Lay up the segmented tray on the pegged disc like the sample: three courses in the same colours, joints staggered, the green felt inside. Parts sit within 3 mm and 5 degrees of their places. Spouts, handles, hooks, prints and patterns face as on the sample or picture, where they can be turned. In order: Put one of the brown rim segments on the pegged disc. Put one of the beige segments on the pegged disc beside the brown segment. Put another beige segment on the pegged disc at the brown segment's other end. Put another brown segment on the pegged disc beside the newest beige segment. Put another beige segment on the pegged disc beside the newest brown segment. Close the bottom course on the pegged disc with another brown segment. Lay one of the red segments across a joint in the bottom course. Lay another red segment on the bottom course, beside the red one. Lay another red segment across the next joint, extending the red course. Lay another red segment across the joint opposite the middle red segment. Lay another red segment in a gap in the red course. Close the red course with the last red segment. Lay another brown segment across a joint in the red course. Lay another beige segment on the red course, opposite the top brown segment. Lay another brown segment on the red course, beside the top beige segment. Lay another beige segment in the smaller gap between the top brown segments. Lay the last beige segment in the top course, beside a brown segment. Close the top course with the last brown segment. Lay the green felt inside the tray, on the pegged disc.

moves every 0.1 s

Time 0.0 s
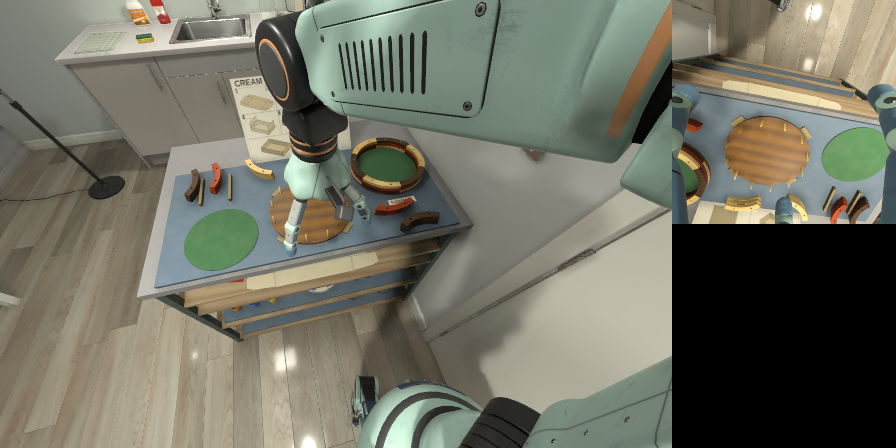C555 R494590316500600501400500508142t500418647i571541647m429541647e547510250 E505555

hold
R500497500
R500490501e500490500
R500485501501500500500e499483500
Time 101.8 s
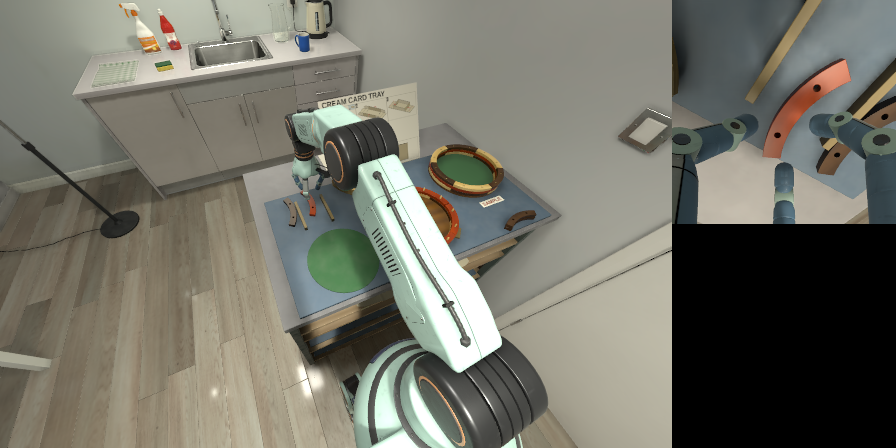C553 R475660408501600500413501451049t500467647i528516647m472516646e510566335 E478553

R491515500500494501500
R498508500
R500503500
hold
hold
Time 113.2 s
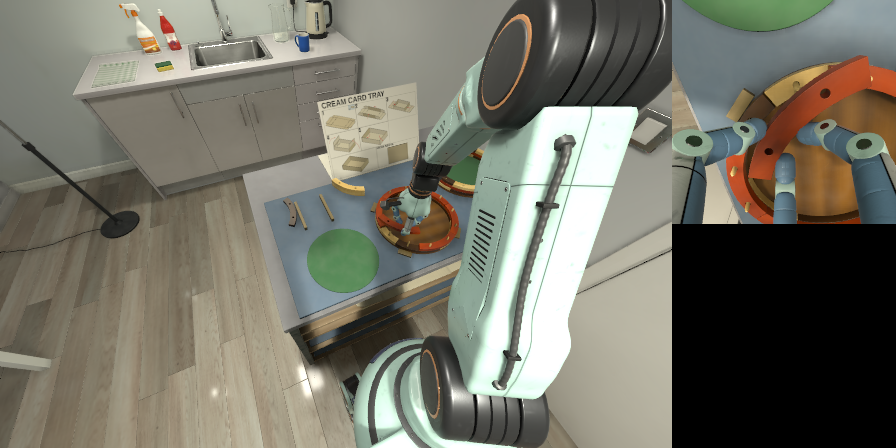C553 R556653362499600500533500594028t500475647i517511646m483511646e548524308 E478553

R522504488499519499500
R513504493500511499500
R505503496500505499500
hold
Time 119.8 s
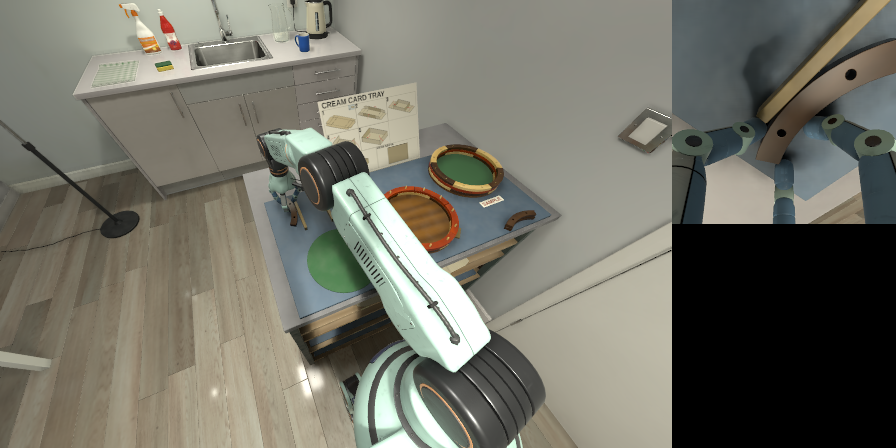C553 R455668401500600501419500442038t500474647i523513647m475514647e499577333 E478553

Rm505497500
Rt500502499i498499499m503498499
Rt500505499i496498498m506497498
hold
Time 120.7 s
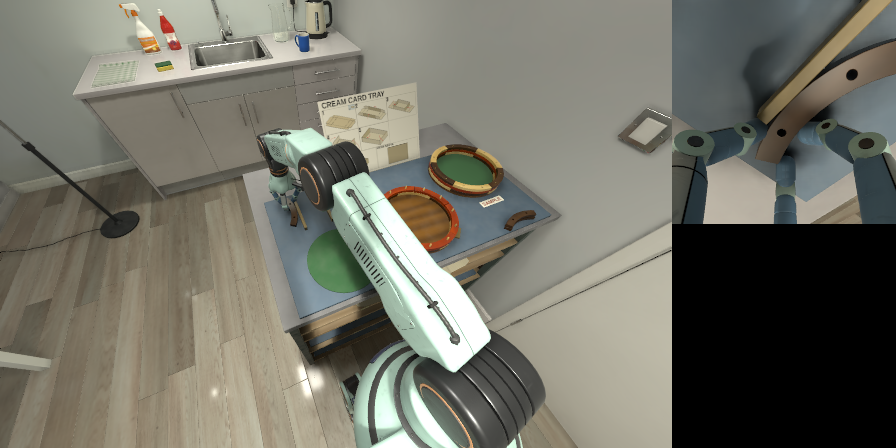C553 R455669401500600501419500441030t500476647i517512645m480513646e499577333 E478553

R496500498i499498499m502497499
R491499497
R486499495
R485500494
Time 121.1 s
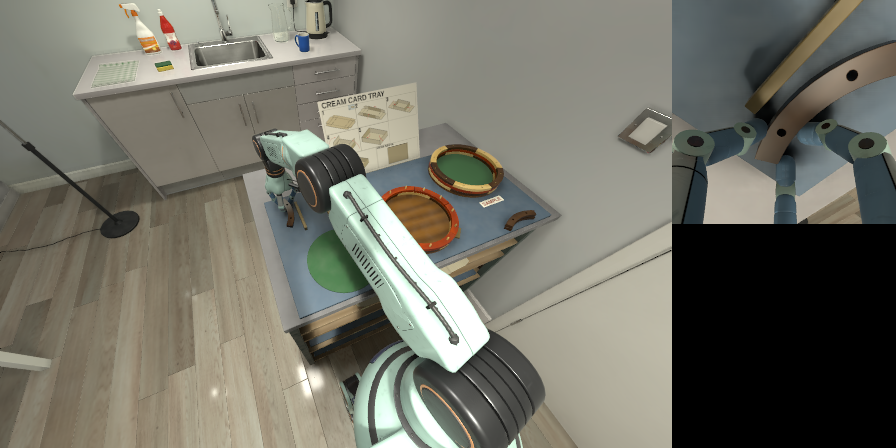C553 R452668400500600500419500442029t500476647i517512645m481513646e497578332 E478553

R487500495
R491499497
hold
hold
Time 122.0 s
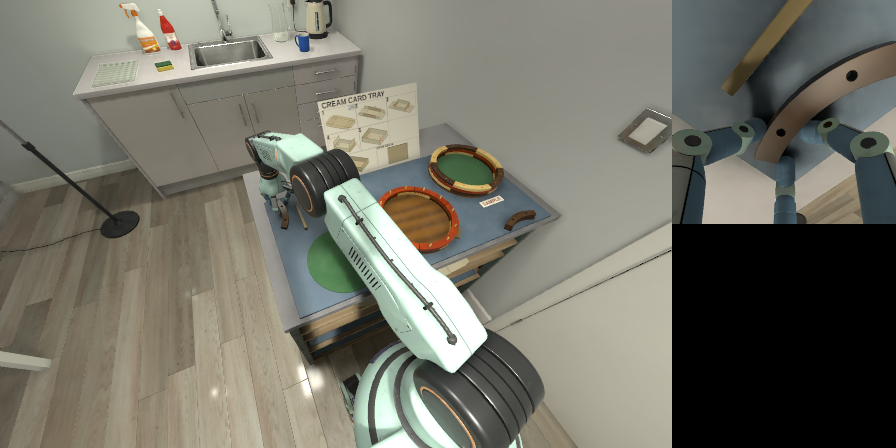C553 R448669398500600500419500442035t500473646i521513646m478514646e495579331 E478553

Rt500493500m493503501
Rt500497500
hold
hold
R499500499500499500500
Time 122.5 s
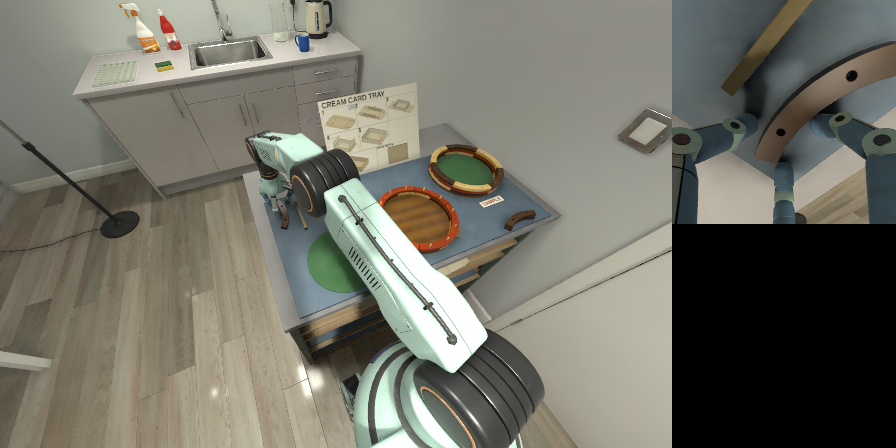C553 R448669398500600500419500442050t500467647i528517646m472516647e495579331 E478553

R499499498500497500500
R500499495500499500500
R502499493500505500500
R505499490500510500500
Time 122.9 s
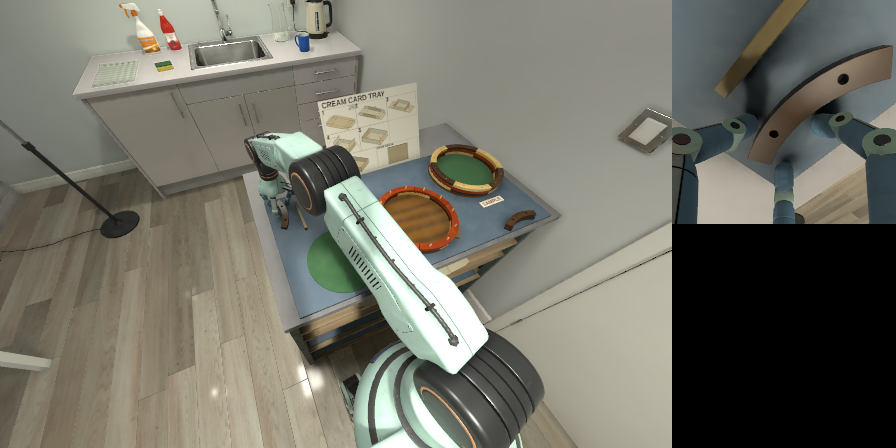C553 R448668397500600501418500442050t500467647i528517646m472516647e495576330 E478553

R508500487500514500500
R508500486500515500500
R506500488500514500500
R505500491500511500500
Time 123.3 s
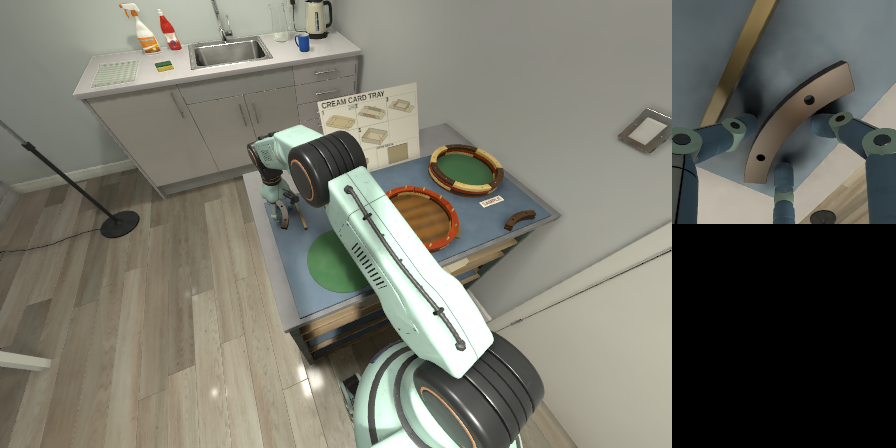C553 R451668391500600501408500461050t500467647i528517646m472516647e497568328 E478553

R504501495499506500500
R502501498
R501501499500501500500
hold
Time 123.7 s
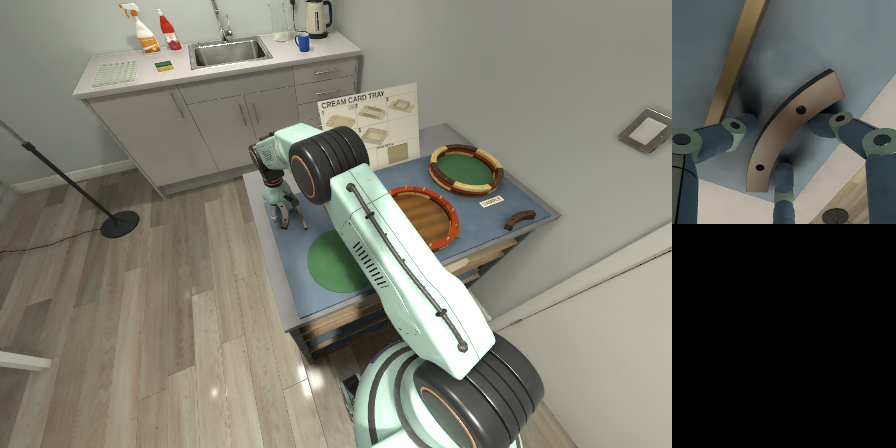C553 R452669389499600501406500467050t500467647i528517646m471517647e497566327 E478553

hold
hold
Rt500511500i491494500m509495500
Rt500503499i497498499m504498499
Rt500502499i497498499m505497499
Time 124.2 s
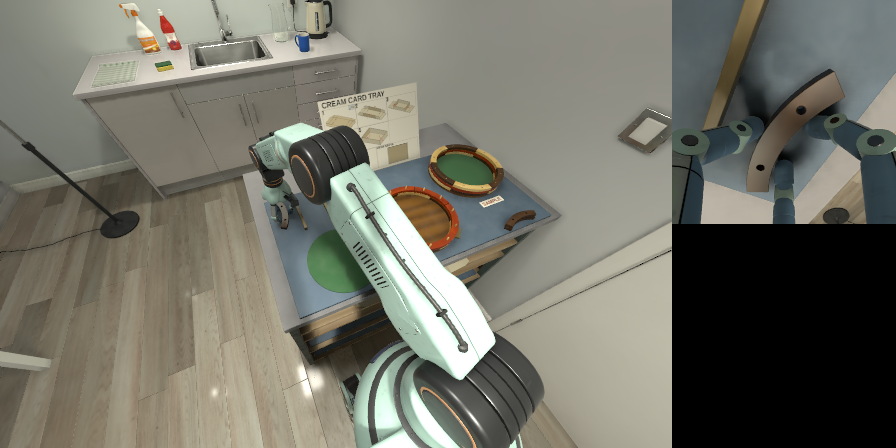C553 R452669389499600501406500467039t500473647i524514647m476514647e497566327 E478553

Rt500502499i497498499m504497499
R500497500
R500492500t500503501i498499501m503498501
R503483500500503500500t500498501i498499501
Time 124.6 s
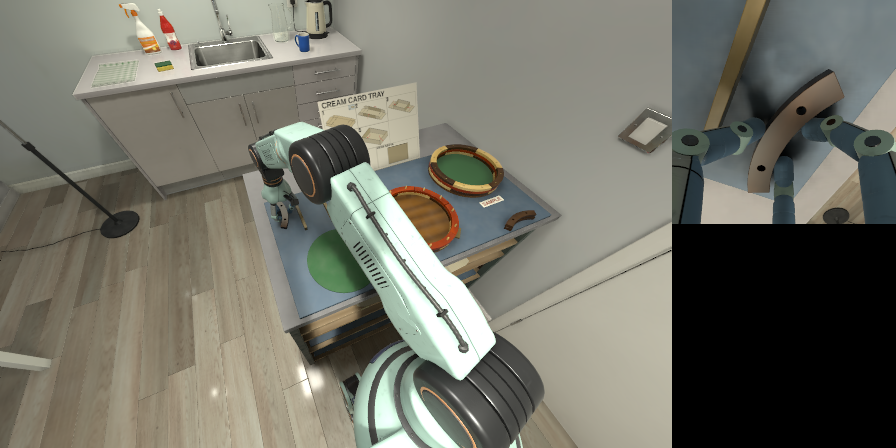C553 R452667389500600501406500467035t500474646i522513646m479512646e498565327 E478553

R510473499500509500500t500501500i500499500m501499500
R521468497500520500500i499499499m502499498
R534473495499533500500t500504499i498498499m503498498
R542481494499541500500
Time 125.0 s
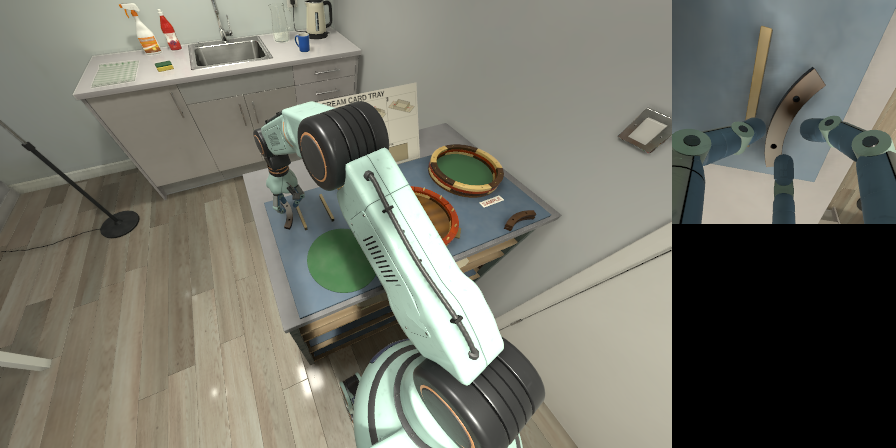C553 R461655388499600501400499496031t500475646i521512646m481511645e504553324 E478553

R546488493499544499500t500503500i499499501m499500501
R545494493499544499500t500501500i499500500m501500500
R545498493500544499500t500501501i500500501m499501501
R545499493500544499500t500501500i498499500m502499500
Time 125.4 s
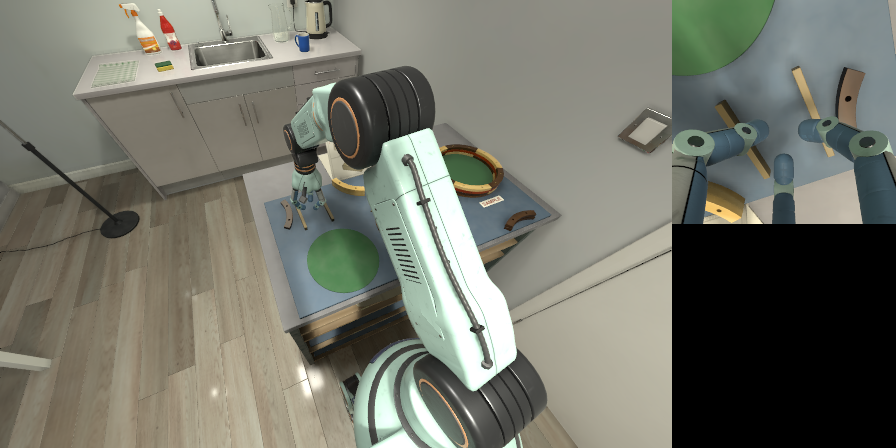C553 R481652385500600501419499559029t500477646i520511646m482511646e515542321 E478553

R545500493499544500500t500499500i500501500m499501500
R536500494499535500500t500501500i500501500m499501500
R517500497500517499500t500500501i501500500
R503500500500504499500t500501500
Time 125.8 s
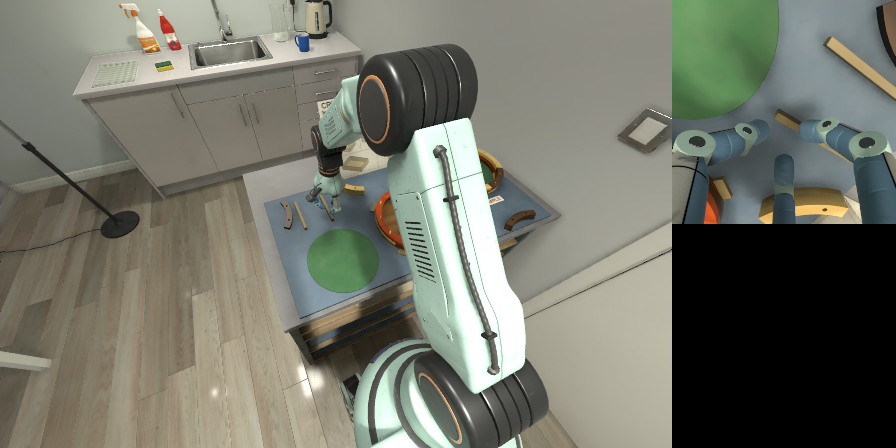C553 R495652383499600500456499590029t500477646i519512646m481511646e521537319 E478553

Rm500500501
hold
R500500500500500500500t500497500i502502500m498501500
R500504500t500491500i507505500m493504500
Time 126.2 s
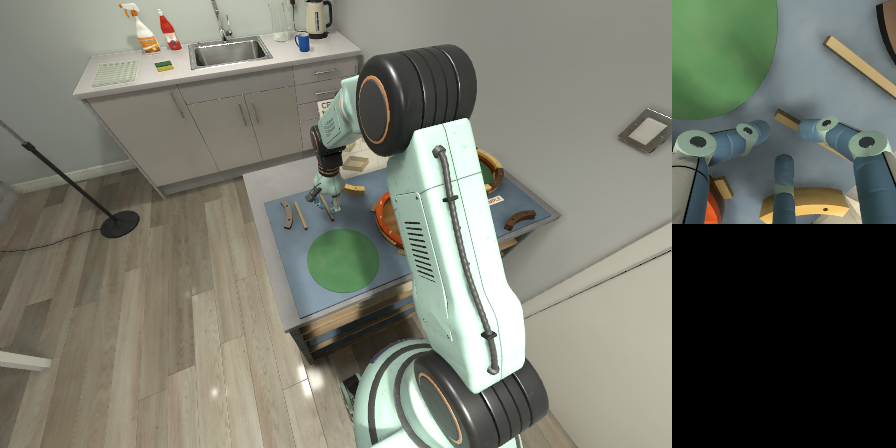C553 R496652383500600500457500590030t500477646i520511646m480512647e521537319 E478553

R500509500
R493505501500493500500
R483497503500483500500
R471494506500472500500i501500500
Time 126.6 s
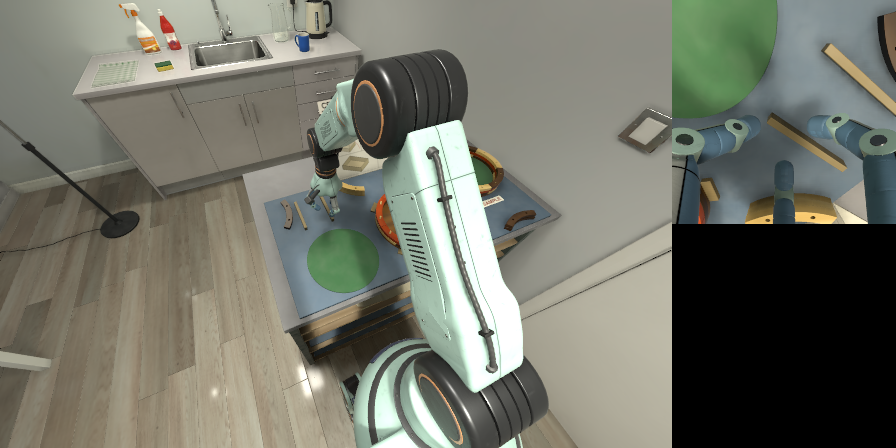C553 R492653383500600500446499584045t500469646i526515646m474515647e520539320 E478553

R463496507500463500500
R458498508500458500500
R457500508500457500500
R457504508500457501500
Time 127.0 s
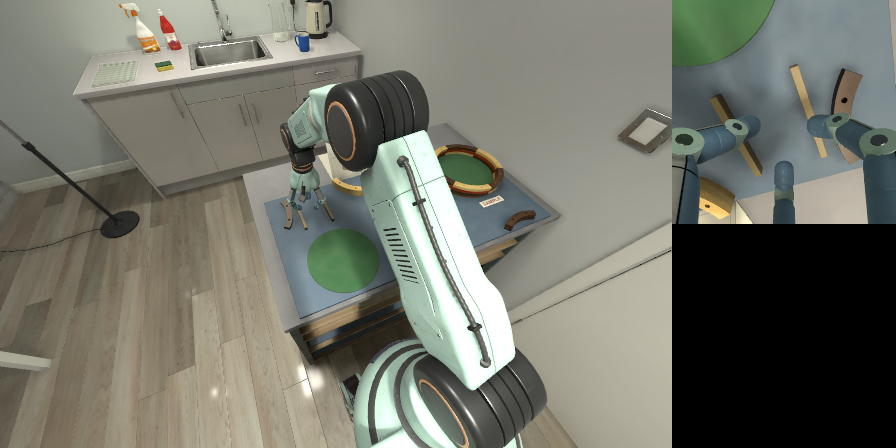C553 R475652387501600500408501539046t500469646i527515646m474515647e511546322 E478553

R457508508500457501500
R464514507500463501500
R472520506500472501500
R482520504500482501500
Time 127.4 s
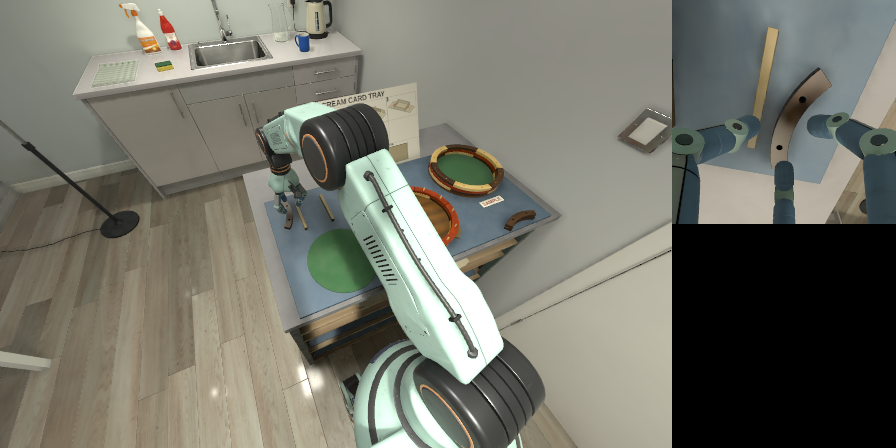C553 R459658390500600499401500485046t500469646i527515646m474515647e502558326 E478553

R493516501501492500500
R499509500
R500503500
hold
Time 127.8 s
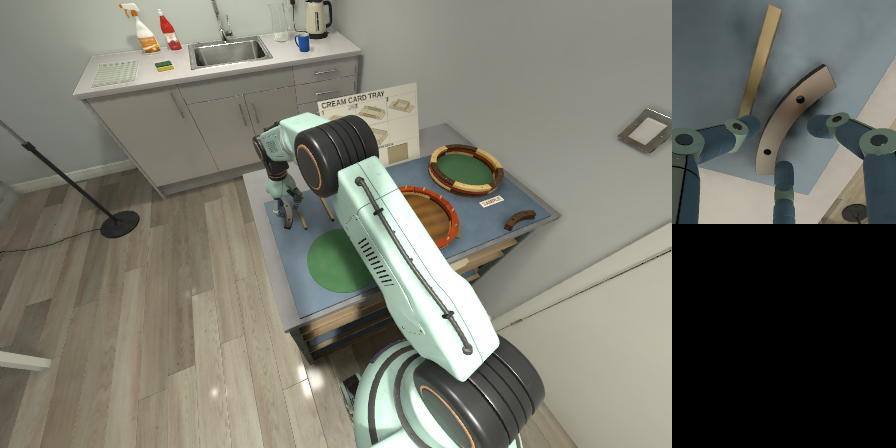C553 R457663390500600500403500478046t500469646i527515646m474515647e500561327 E478553

hold
R500500496500503501500
R500501491500507501500
R500504489500509500500
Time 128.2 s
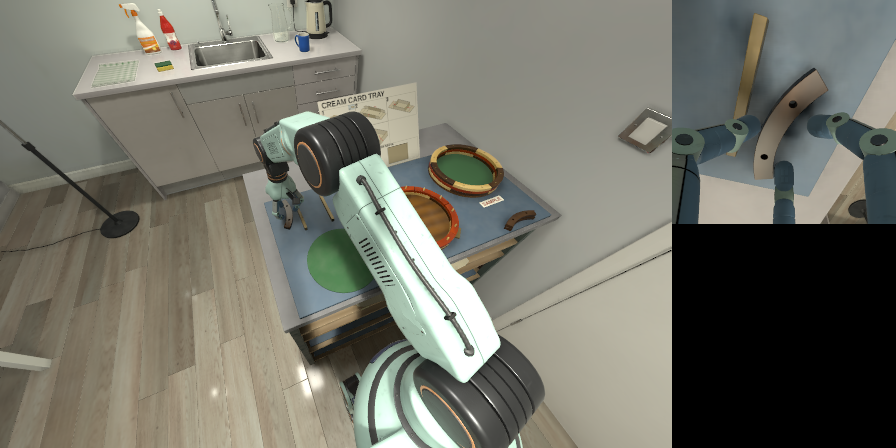C553 R457663388500600500401500484046t500469646i527515646m474515647e500560326 E478553

R500509490500508500500
R500512494500505500500
R500512497
R500509499
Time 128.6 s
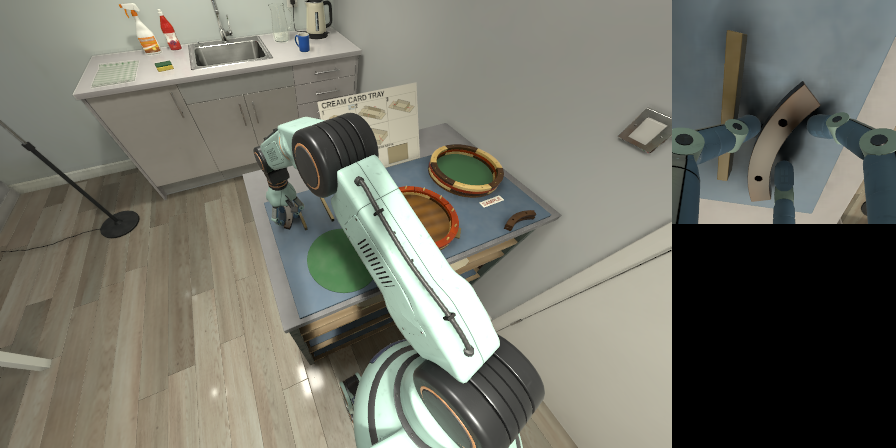C553 R457668385500600500400500490046t500469646i527515646m474515647e500560325 E478553

R500505499
R500503500
hold
hold
Rt500505500i496498500m504497500
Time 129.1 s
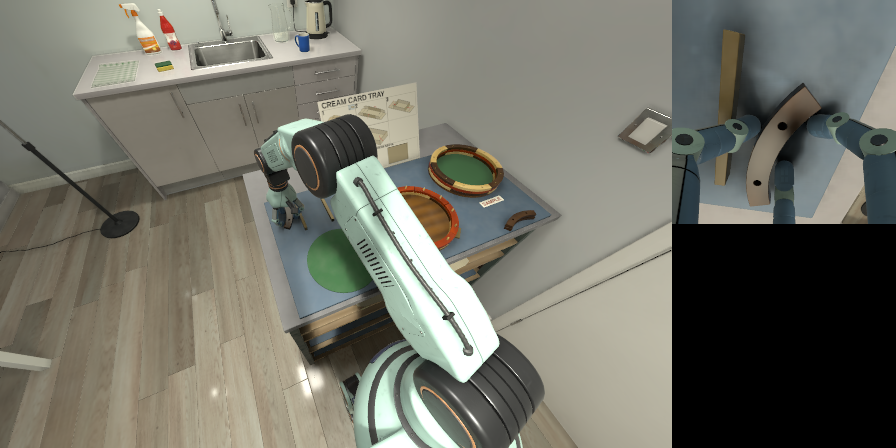C553 R457669385500600500400500490045t500469646i527515646m474515647e499561326 E478553

hold
Rt500505500i496498500m504497500
Rt500505500i496498500m505497500
Rt500502500i499499500m502498500
R501501499t500502499i497498499m505497498
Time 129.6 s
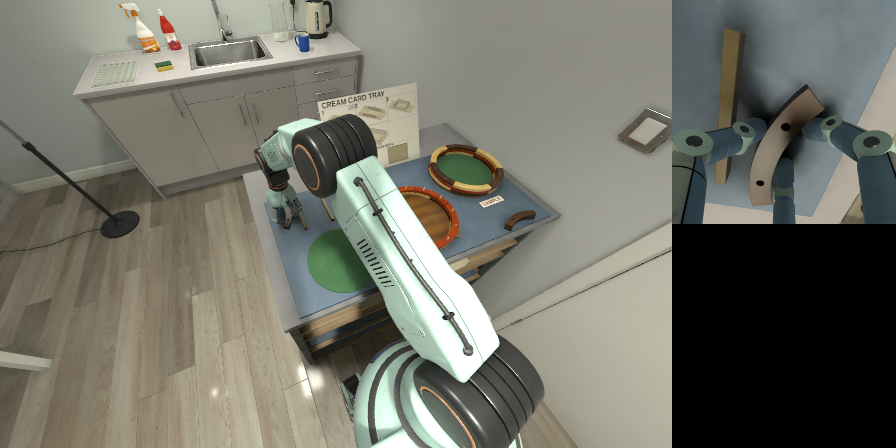C553 R456669386499600501400499490036t500475647i522513647m476514647e500561326 E478553

hold
R502501500t500504499i496497499m506497498
hold
R501500500
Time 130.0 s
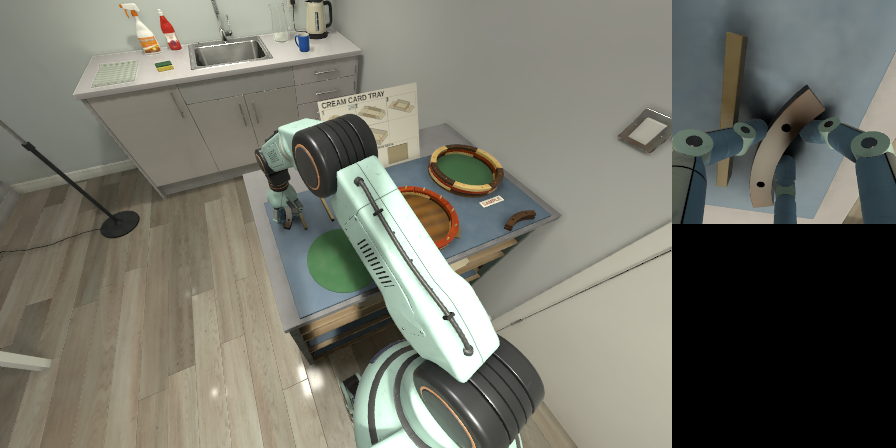C553 R457669385500600500400500490031t500476646i519513646m481513646e500560326 E478553

hold
hold
R501494500
R502486500500502500500
